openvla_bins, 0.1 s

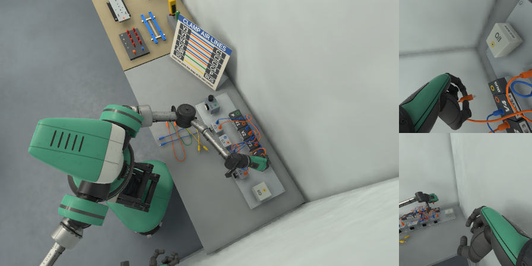R -120 462 1004, 25 -35 90, 97 9 -23, 13, tips 17 27 107, 17 67 108, 6 43 74, -10 41 66, -22 39 60. L 319 125 1292, 48 -37 79, -79 -56 22, 1, tips 16 -34 106, 20 -56 109, 6 -46 62, -10 -44 56, -22 -42 51. Base. Camera 1425, 0 -37 -93

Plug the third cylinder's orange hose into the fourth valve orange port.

128 128 128 128 128 128 35 128 128 128 128 128 128 128 128 128 128 128 128 128 128 128 134 123 140 138 137 128 2 128 126 127 128 130 126 128 128 128 128 128 128 128 128 128 128 128 128
